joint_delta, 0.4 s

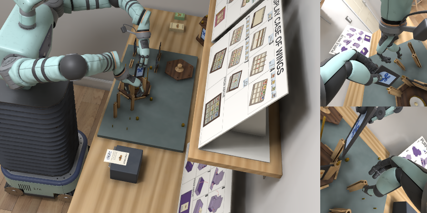R joints 129 48 -118 116 85 -65 125, 515 -83 954, -1 1 -100, 100 -7 -1, 28, tips 13 19 104, 20 59 105, 5 59 105. L joints 91 46 -54 92 116 -78 23, 534 7 1043, -5 -7 -100, -43 90 -5, 0, tips 13 -31 105, 20 -44 105, 5 -43 106. Torso joints 203. Base. Camera 636 -1214 2199, 0 65 -76, 99 10 9

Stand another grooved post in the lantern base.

R500500500500500500500501t500500500i500501500m500500500 L482490505489508500456501t501496499i500502499m500502499 B500500500
